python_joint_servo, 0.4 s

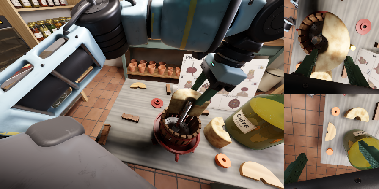R joints 153 51 -85 101 -65 113 -75, 462 -281 351, 0 0 -100, 77 64 0, 110. L joints 145 3 -94 74 112 -103 1, 503 -7 257, -6 17 -98, 94 34 0, 58. Torso joints 309. Base. Head 30 45. Camera 215 41 482, 61 35 -71, 50 -87 0
right.servo_j([2.668, 0.898, -1.490, 1.757, -1.138, 1.969, -1.305])
right.gripper.move(0.110)
left.servo_j([2.530, 0.051, -1.641, 1.299, 1.949, -1.805, 0.026])
left.gripper.move(0.058)
torso.move(0.309)
base.move(0.000, 0.000, 0.000)
head.move(0.525, 0.786)

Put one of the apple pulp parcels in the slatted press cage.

left.servo_j([2.520, 0.061, -1.643, 1.351, 1.940, -1.795, 0.056])
left.gripper.move(0.048)
